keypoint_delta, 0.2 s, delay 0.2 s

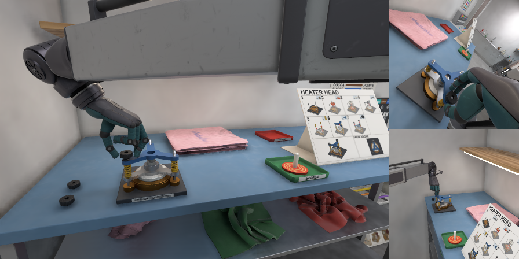R -163 173 414, 0 100 0, 95 0 31, 33, tips 15 23 122, 23 71 123, 7 72 123, -8 31 78, -18 32 70. Base. Camera 291, 1 26 96, 100 -2 0

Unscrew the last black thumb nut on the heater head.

R500500500510500504490500496t500505500i500495500m500494500r500500499l500500500 B500500500
